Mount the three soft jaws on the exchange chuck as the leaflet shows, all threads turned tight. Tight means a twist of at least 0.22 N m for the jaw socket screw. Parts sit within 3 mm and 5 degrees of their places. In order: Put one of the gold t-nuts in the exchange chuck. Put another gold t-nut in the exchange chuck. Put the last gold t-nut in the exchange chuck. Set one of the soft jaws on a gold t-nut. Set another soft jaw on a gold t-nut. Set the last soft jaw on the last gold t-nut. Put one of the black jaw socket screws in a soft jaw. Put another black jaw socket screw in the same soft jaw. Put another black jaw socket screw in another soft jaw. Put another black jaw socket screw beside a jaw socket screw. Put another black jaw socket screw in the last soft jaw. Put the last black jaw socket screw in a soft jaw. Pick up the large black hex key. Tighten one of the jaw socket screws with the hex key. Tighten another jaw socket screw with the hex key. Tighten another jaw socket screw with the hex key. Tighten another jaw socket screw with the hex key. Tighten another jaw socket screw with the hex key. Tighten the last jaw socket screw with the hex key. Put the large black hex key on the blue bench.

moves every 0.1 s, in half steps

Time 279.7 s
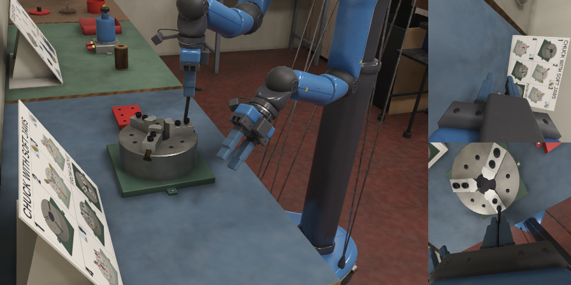C529 R491618526500600500500500600007e529581593 L515631462448564444433428480030e598612553

R500494500
hold
R502500500
R500504500
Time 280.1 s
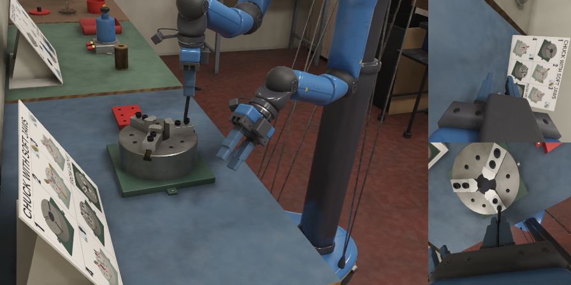C529 R491618526500600500500500600007e529581592 L515631462448564444433428480030e598612553

R500506500
R500506500
R500506500
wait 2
R500500500
R500494502500500498500
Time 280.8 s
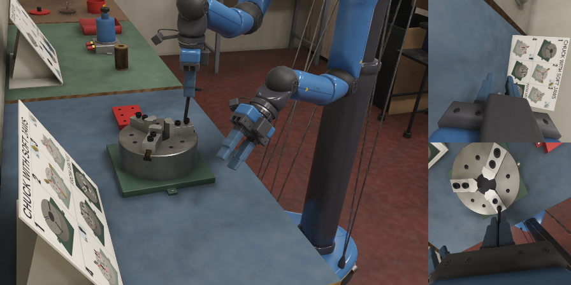C529 R491618526500600500500500600007e529581592 L515631463448564444433428480030e598612553

R506490501501500490500
R512490499500500484500
R510494499498500486500
R506498501
